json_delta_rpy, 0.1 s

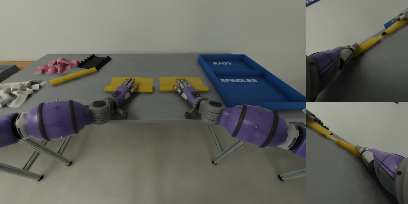R 619 -153 821, 51 18 -84, 83 14 54, 30, tips 56 104 74, 27 144 96, 4 154 102, -19 146 97. L 619 126 823, 51 -18 -84, -83 15 -54, 29, tips 55 -104 74, 27 -144 96, 4 -153 102, -17 -142 102. Base. Head 0 46. Camera 186 0 1239, 70 0 -72, 0 -100 0

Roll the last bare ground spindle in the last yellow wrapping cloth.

{"right": {"ring": {"ring_x": 0.9, "ring_y": -2.9, "ring_z": 2.1}}, "left": {"ring": {"ring_x": 0.0, "ring_y": -0.3, "ring_z": -1.3}}}
